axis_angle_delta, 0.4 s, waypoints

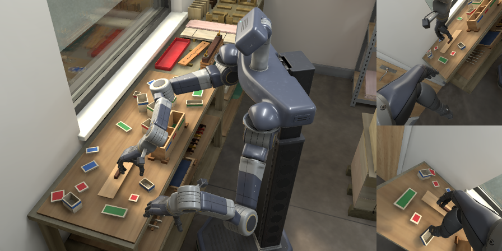R 543 53 962, 0 -1 -100, 91 -42 0, 60, tips 15 9 124, 24 85 126, 6 84 125, -10 40 66, -21 39 60. L 442 361 1031, 0 0 -100, -64 76 0, 96, tips 15 12 123, 21 -106 124, 4 -106 125, -13 -107 122, -28 -104 102. Base. Camera 497 1165 2117, -13 -75 -64, -98 18 -2

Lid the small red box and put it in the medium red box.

right position: 1.1 2.1 -10.4; rotation: 0.69 -0.35 -0.63 0.8; gripper: 6.1; thumb: 0.0 -0.1 0.0; index: 0.0 0.0 0.0; middle: 0.0 0.0 0.0; ring: 0.0 0.0 0.1; little: -0.1 -0.1 -0.1
left position: 0.0 0.0 0.0
base: 0.0 0.0 0.0
